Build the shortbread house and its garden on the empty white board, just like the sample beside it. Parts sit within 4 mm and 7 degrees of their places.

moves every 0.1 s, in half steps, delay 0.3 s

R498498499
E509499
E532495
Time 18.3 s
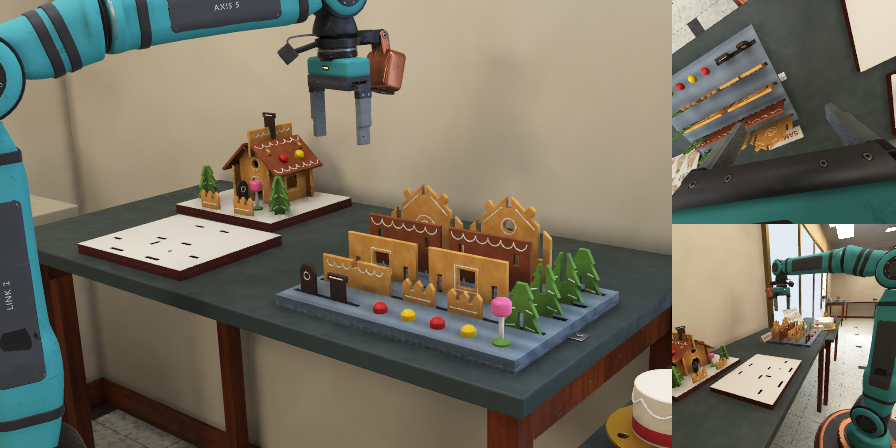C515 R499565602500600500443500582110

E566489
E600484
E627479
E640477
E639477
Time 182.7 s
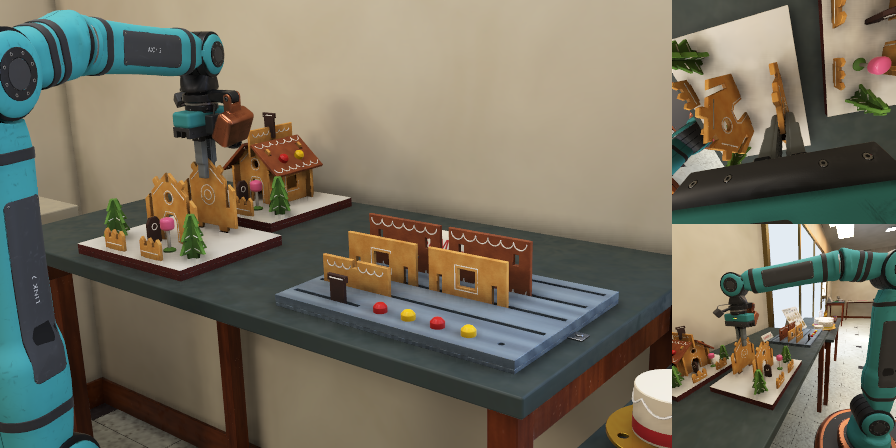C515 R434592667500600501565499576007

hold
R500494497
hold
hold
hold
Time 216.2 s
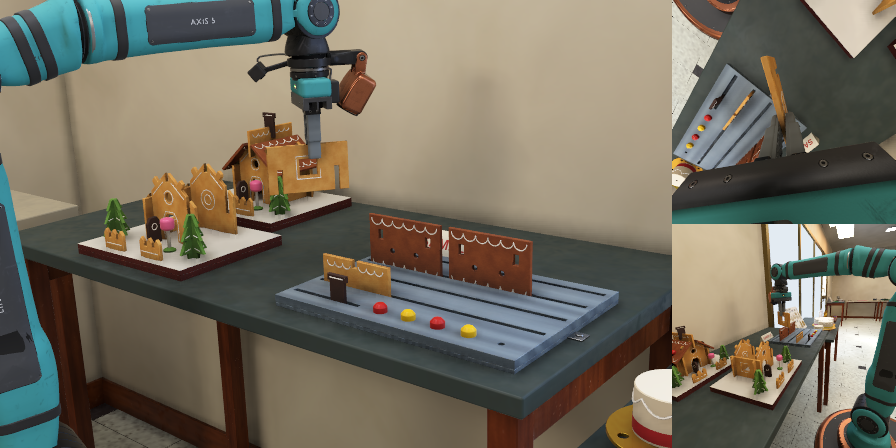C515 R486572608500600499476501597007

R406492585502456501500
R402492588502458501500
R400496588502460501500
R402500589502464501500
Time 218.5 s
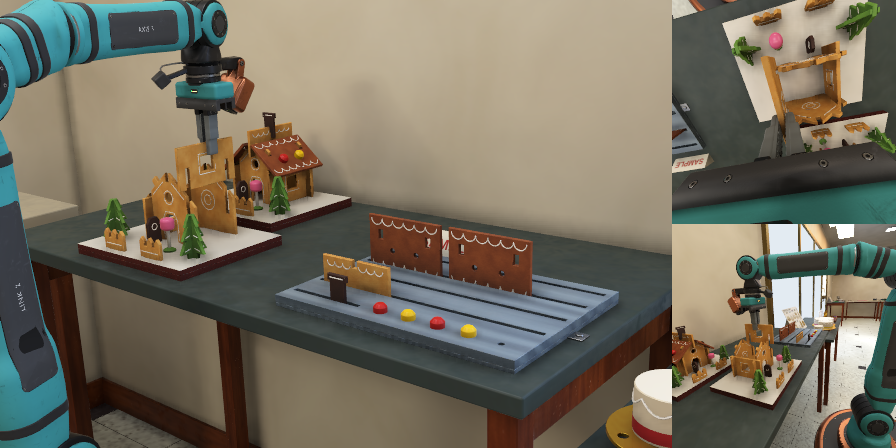C515 R438577651500600500424500565007

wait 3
R499498498498500501500
R500500500495500504500
R501504502494498505500
R501506502494498505500
R502508499494500505500
R502512499494500505500
R502520499494500505500
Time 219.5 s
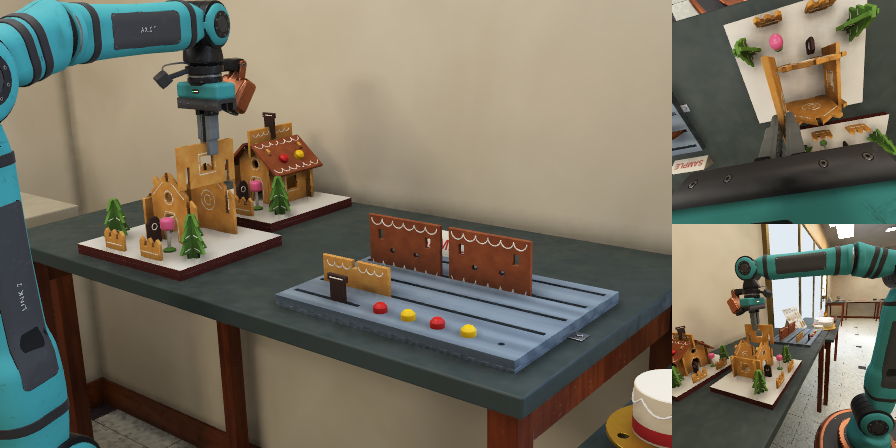C515 R438578651498600498424500565007

R500526500
R499526498
R499520498
R500516497
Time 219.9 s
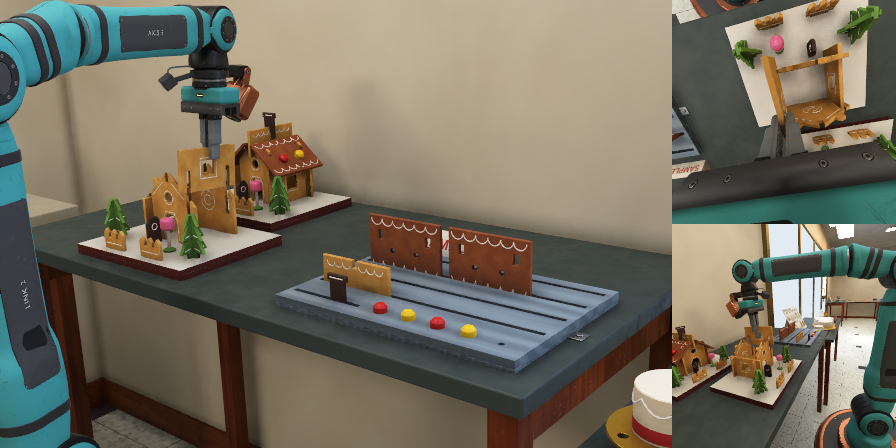C515 R439581651494600493424500565007

R500512497
R500510497
R499510498
R499510498
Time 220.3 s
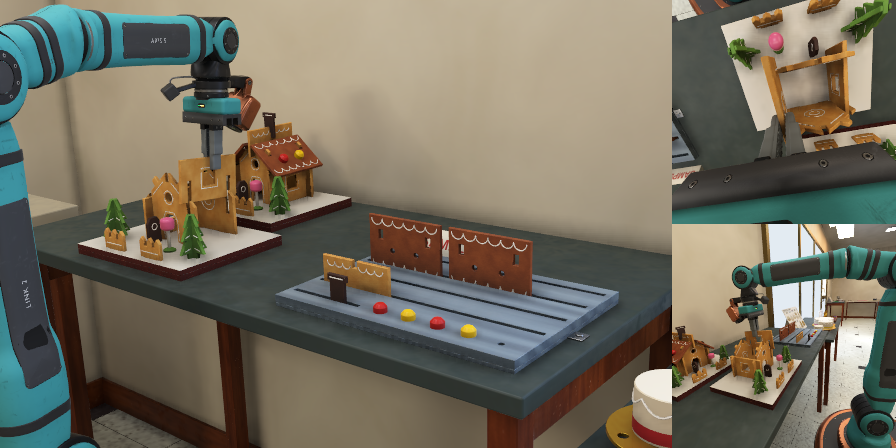C515 R439585651494600493424500565007

R499510498
R499510496
R499510496
R500510497
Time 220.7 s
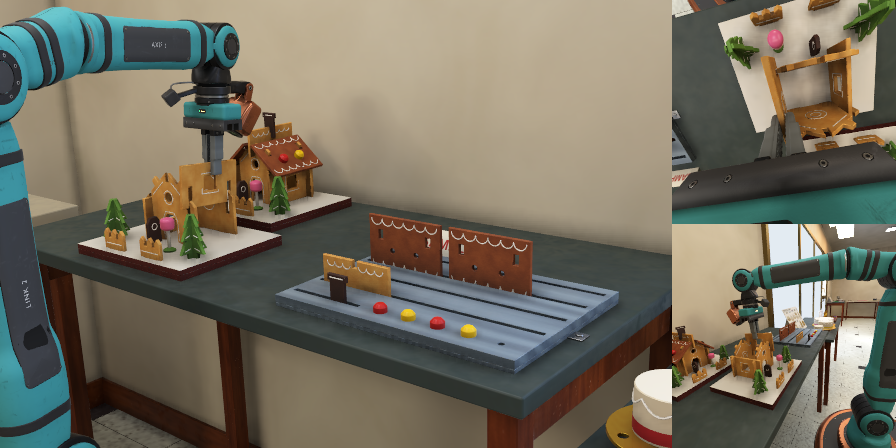C515 R439588651494600493424500565007

R499510498
R499510498
R499508498
R500504497
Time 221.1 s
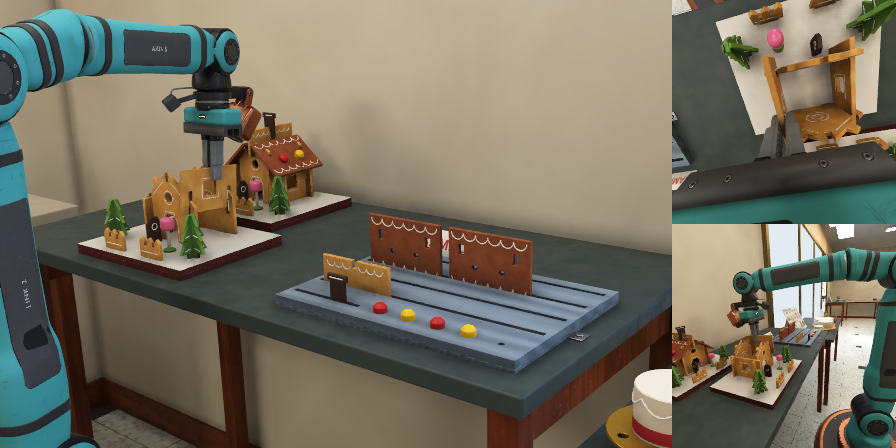C515 R439590651494600493424500565007

hold
hold
hold
R499498498
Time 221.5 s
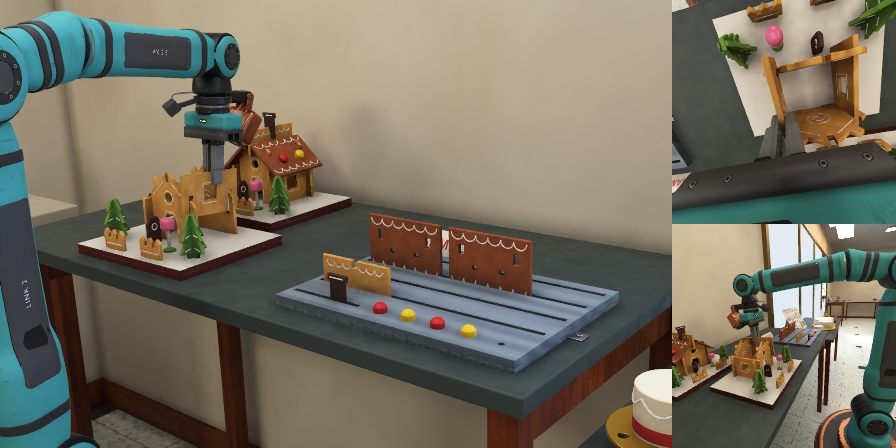C515 R439592651494600493424500565007

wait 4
R499500498502500499500
R499504498
R499508498
R500510497
R500510497
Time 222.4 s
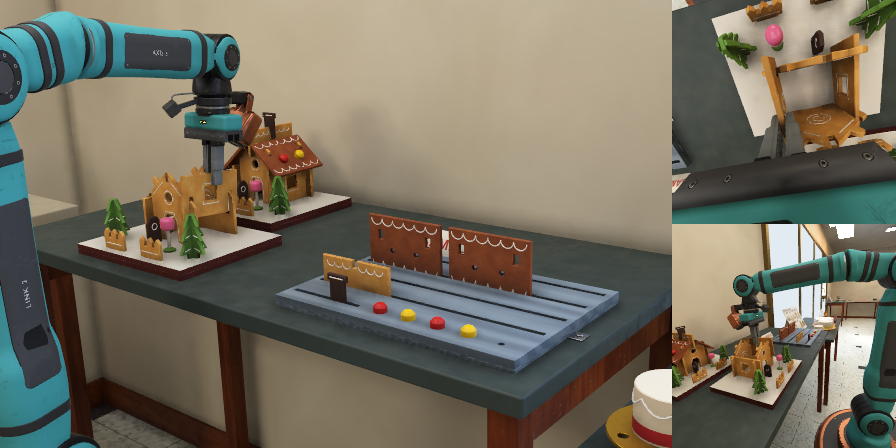C515 R439592651494600493424500565007

R500510497
R499508498
R499508498502500499500
hold
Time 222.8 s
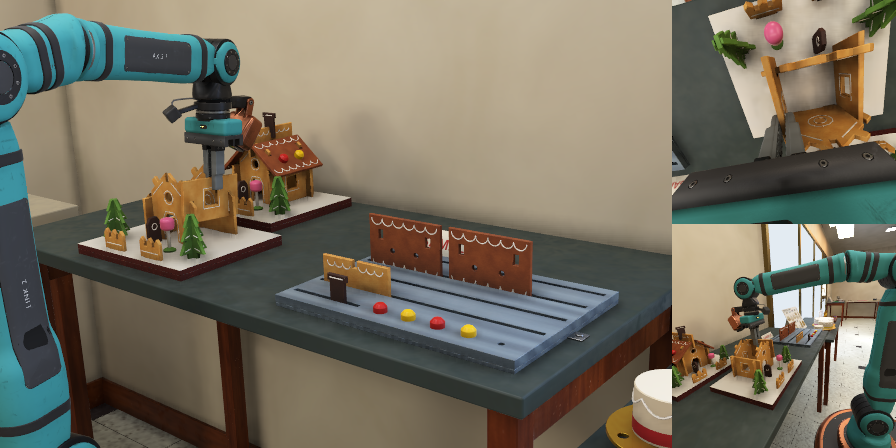C515 R439595651495600494424500565007

hold
hold
hold
hold
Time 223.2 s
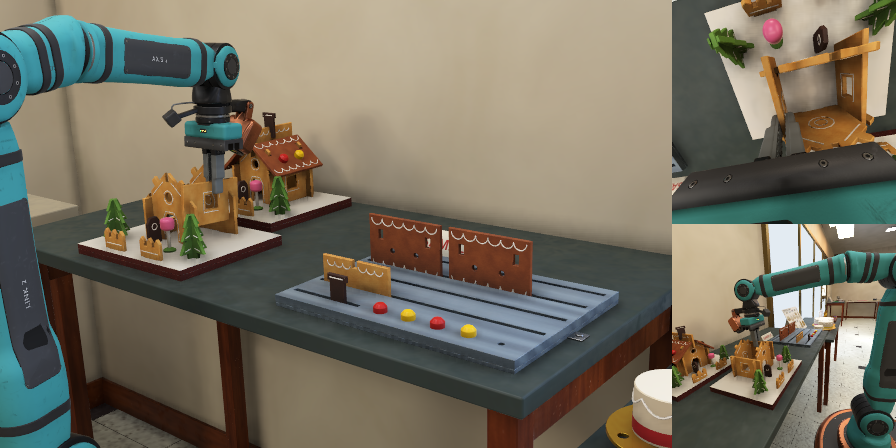C515 R439596651495600494424500565007

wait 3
R499502496502500499500
R499506496505500496500
R498508494506500495500
R495508494508500493500
R496510495508500493500
R496514495506500495500
R497518497505500496500
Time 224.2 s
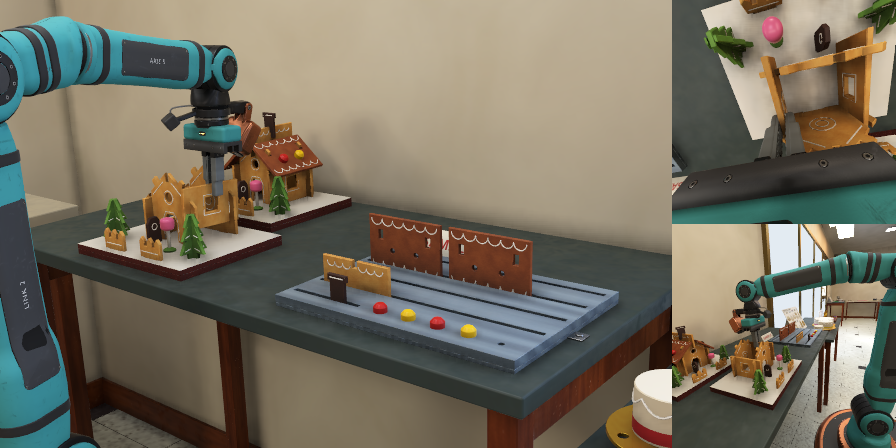C515 R439597651497600496424500565007

R497522497
R499522496
R500518497
hold
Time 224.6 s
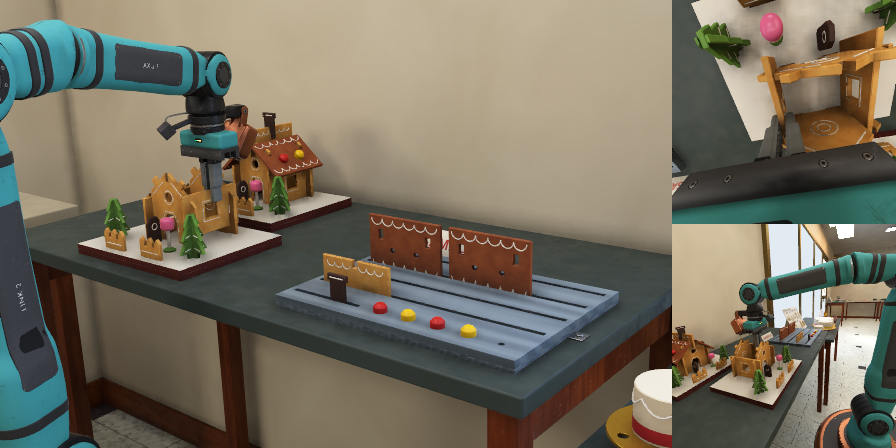C515 R438600651500600500424500565007

R499502498
hold
hold
hold
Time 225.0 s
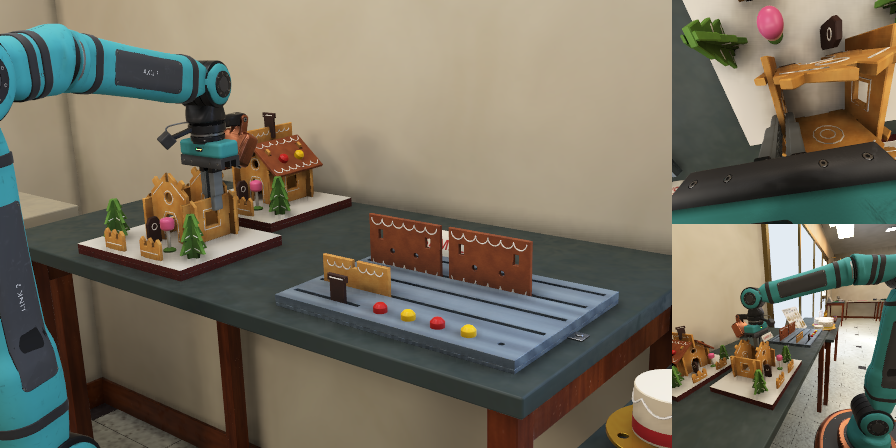C515 R438604650501600500424500565007

hold
hold
hold
hold
R499500498500500500515
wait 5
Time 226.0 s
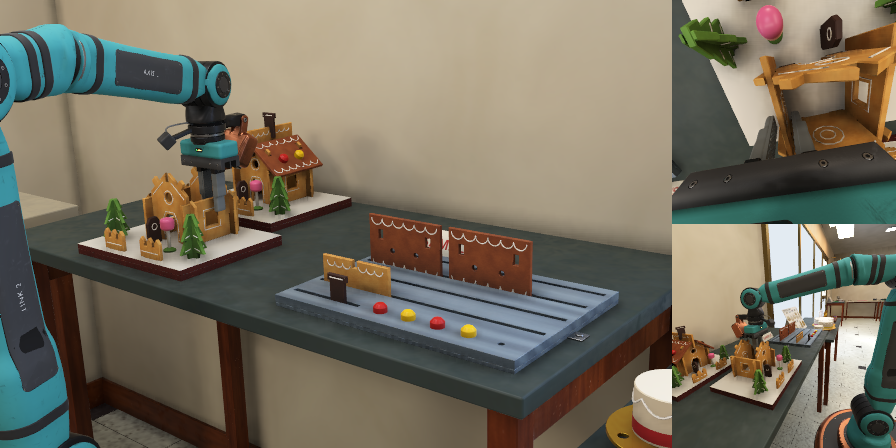C515 R438604651501600500424500565022

hold
R499482498
R499468498
R500452497
R505448493500498500500
R521448482500494500500
R541452471500488500504
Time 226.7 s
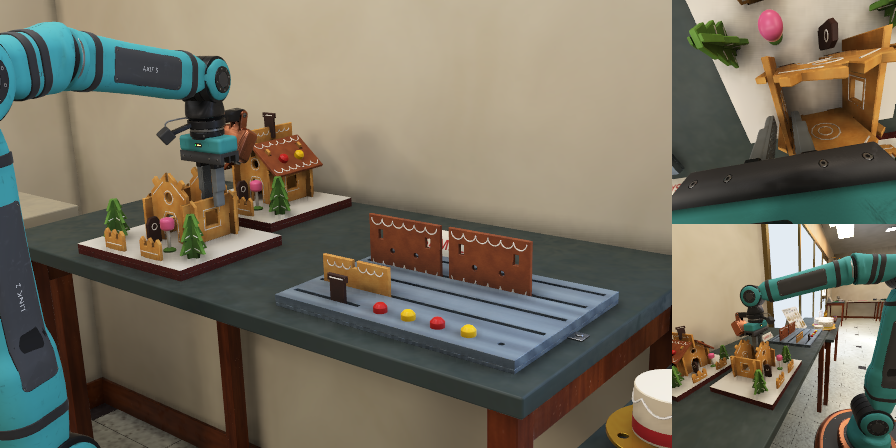C515 R438601651501600500424500565022

R562458456500478500500
R577462446500468500500
R583468441500462500500
R582474442500458500500
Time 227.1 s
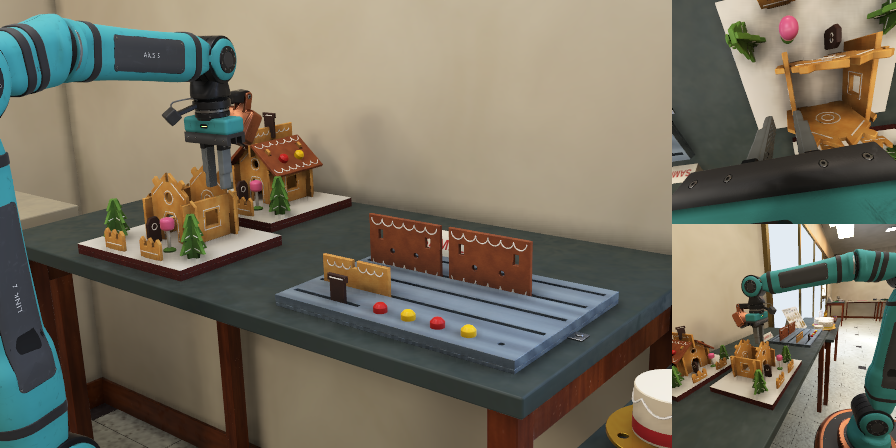C515 R443592647501600500421500561026

R575480446500458500500
R571486448499456498500
R569488451499456498500
R567490454499456498500
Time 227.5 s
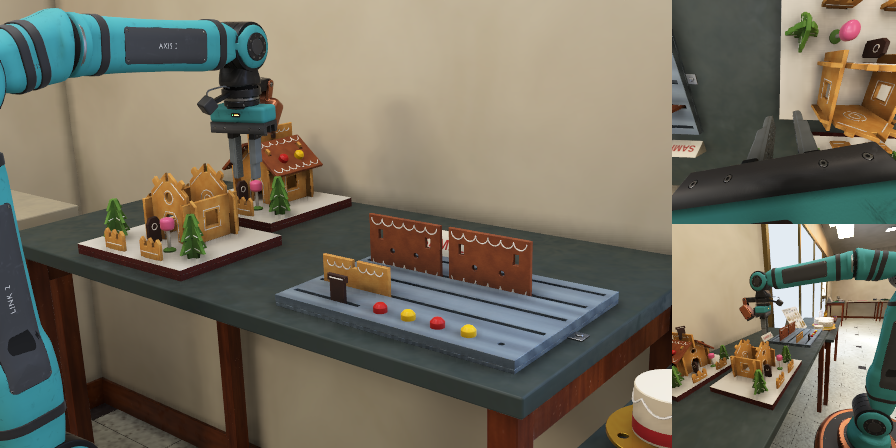C515 R458586637500600501408499540026

R565490456498458500500
R563492455498458500500
R564492456498456498500
R563494454500456498500
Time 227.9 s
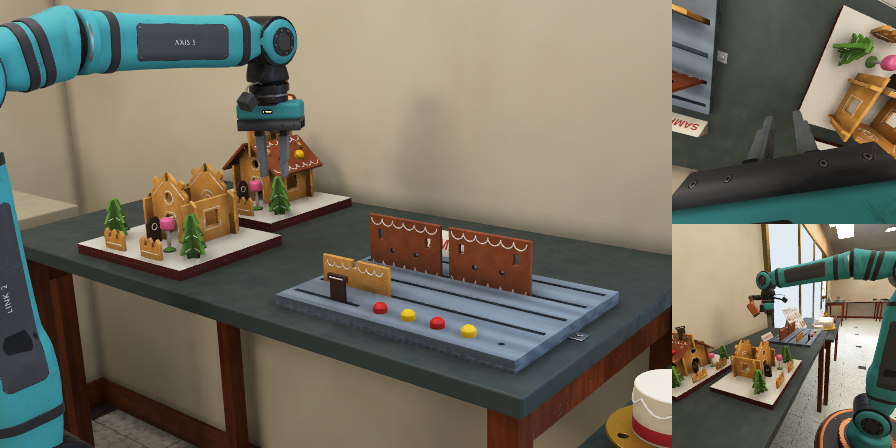C515 R471585629500600501401500513026

R562496454500456498500
R563496455500458500500
R565498455500456500500
R568498453498456500500
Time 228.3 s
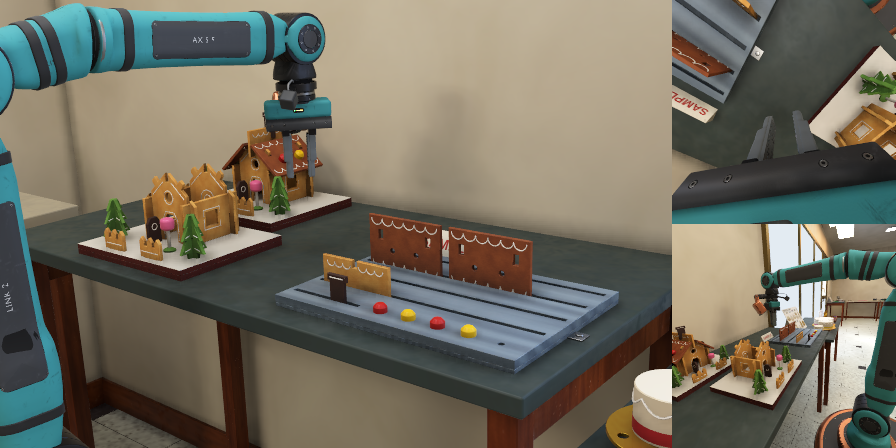C515 R483584621500600500401500485026

R569500451498456499500
R571502449498458499500
R575506448500458500500
R581508445500458500500
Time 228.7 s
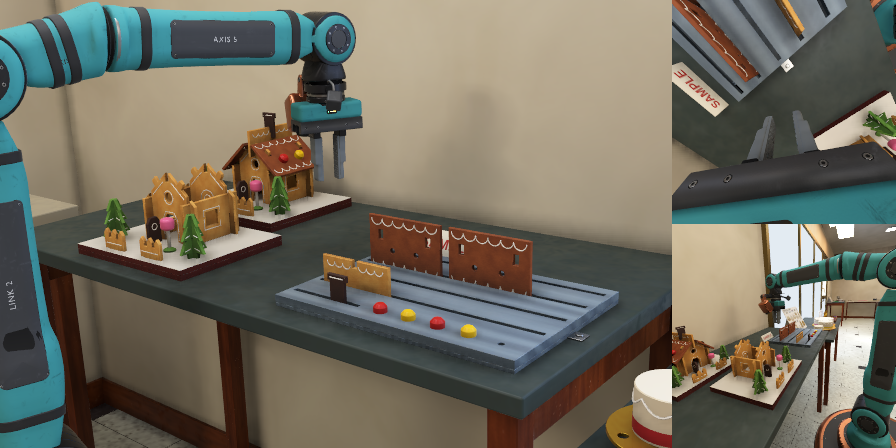C515 R495584612500600500409500459026

R585514442500460500500
R585522440498464499500
R572530449499476499500
R555534462499488499500
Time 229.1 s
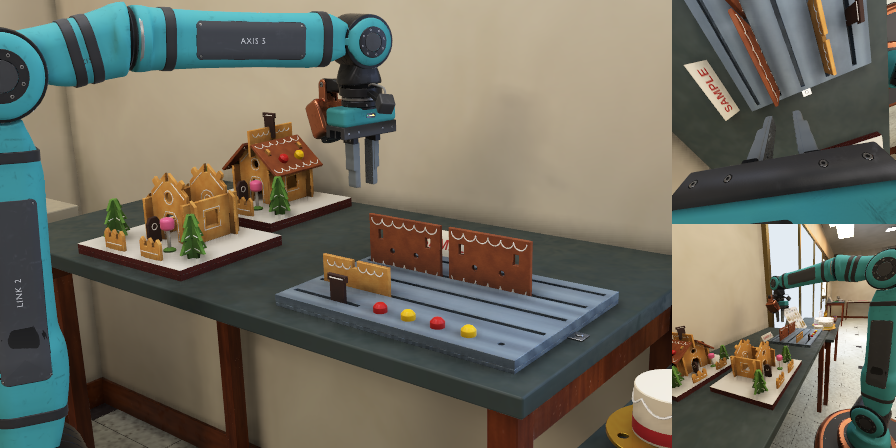C515 R512585601499600500426500433026

R531534477
R512530489
R502516496
hold
